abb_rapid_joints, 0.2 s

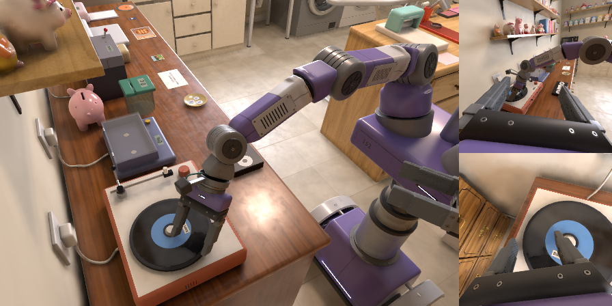R joints -12 76 -23 40 28 37 138, 750 -48 96, 52 30 -80, 50 -86 0, 72. L joints 23 15 -1 120 78 71 22, 454 146 335, 45 -89 -7, -87 -41 -28, 94. Torso joints 212. Camera 859 302 706, -35 -63 -69, -89 46 3
T_ROB_R: MoveAbsJ [-11.9,75.6,-23.0,39.7,28.3,36.9,137.9], vmax, fine, tool0;
T_ROB_R: g_MoveTo 71.5;
T_ROB_L: MoveAbsJ [22.7,15.2,-0.9,119.9,77.8,71.3,22.1], vmax, fine, tool0;
T_ROB_L: g_MoveTo 94.0;
Set_torso [211.8];

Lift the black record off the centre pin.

T_ROB_R: MoveAbsJ [-11.5,76.4,-22.7,39.5,28.5,36.2,137.5], vmax, fine, tool0;
